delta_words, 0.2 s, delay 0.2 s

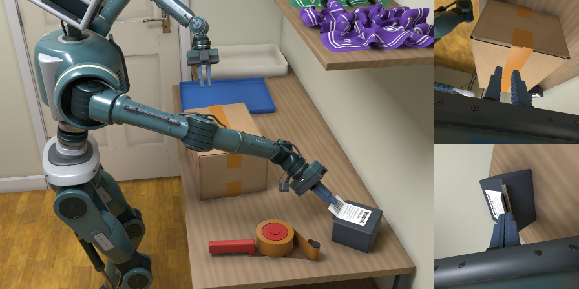R 323 930 1181, 71 57 -42, -49 82 29, 0. L -53 771 1661, 10 85 -52, 98 1 19, 16. Base. Camera 1828, -1 53 85, 100 1 0

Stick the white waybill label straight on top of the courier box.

R left 1 up 33 away 1 tipleft 1 close 1 L right 1 tipaway 0 B500500500
